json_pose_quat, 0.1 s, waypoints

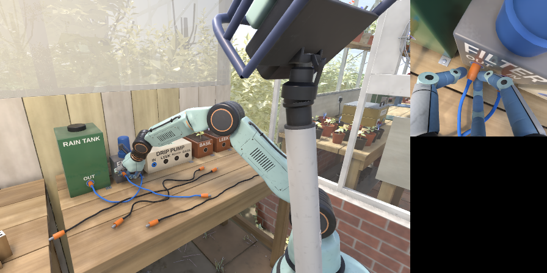R 696 174 48, 62 0 -79, -22 -96 -18, 14, tips 0 -32 144, 8 2 147, -5 1 146. Base. Camera -130 603 527, 61 -72 -32, -76 -65 1
{"arm": {"position": [0.696, 0.174, 0.048], "rotation": [0.050, -0.935, 0.136, -0.323], "gripper": 0.014, "thumb": [0.000, -0.032, 0.144], "index": [0.008, 0.002, 0.147], "middle": [-0.005, 0.001, 0.146]}, "base": [0.000, 0.000, 0.000]}

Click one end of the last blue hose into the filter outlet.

{"arm": {"position": [0.694, 0.176, 0.049], "rotation": [0.043, -0.936, 0.133, -0.323], "gripper": 0.023, "thumb": [0.000, -0.040, 0.146], "index": [0.007, 0.004, 0.147], "middle": [-0.007, 0.004, 0.147]}, "base": [0.000, 0.000, 0.001]}
